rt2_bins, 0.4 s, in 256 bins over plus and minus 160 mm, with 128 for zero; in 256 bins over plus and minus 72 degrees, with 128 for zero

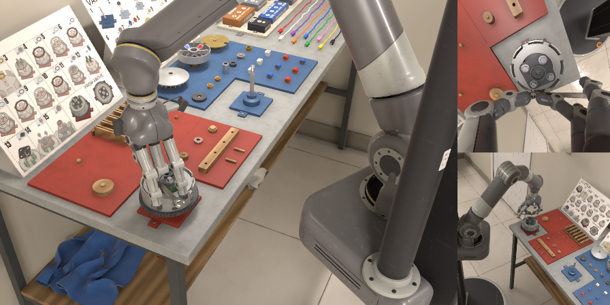R 458 325 121, 1 1 -100, -100 1 -1, 8, tips 0 -17 159, 30 95 176, 0 14 160, -30 95 176. Base. Camera -366 689 862, 65 -45 -61, -57 -82 1

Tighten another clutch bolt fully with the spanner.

0 128 124 127 128 127 128 255 128 128 128 128 128 128 128 128 128 128 128 128 128 128 128
